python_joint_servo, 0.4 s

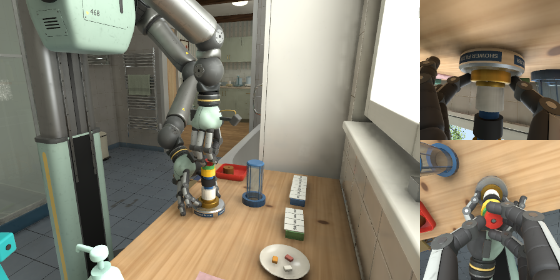R joints 87 16 -119 87 -60 -1 -98, 520 -85 158, 0 0 -100, -19 -98 0, 21, tips 0 -15 143, 23 4 142, 0 24 147, -23 3 141. L joints 44 12 -114 77 25 -46 -16, 511 -87 36, 71 -34 -62, 43 90 1, 52, tips 0 37 144, 23 -78 145, 0 -33 146, -23 -78 145. Torso joints 902. Base. Camera 773 -702 385, -36 90 -25, 93 38 0
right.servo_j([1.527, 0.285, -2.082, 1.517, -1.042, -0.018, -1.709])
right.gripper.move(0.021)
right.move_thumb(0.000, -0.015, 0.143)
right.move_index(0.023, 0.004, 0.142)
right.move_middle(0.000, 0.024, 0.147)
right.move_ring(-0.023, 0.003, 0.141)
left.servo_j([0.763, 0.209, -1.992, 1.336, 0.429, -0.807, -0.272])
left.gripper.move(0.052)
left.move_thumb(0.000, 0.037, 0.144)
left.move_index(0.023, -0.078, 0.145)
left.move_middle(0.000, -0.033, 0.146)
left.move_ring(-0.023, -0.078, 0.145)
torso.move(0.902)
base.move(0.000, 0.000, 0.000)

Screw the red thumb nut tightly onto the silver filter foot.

right.servo_j([1.421, 0.333, -1.908, 1.488, -1.172, -0.112, -0.903])
right.gripper.move(0.007)
right.move_thumb(0.000, -0.010, 0.142)
right.move_index(0.023, 0.011, 0.145)
right.move_middle(0.000, 0.011, 0.144)
right.move_ring(-0.023, 0.010, 0.145)
left.servo_j([0.759, 0.207, -1.992, 1.330, 0.424, -0.802, -0.268])
left.gripper.move(0.037)
left.move_thumb(0.000, 0.005, 0.134)
left.move_middle(0.000, 0.012, 0.127)
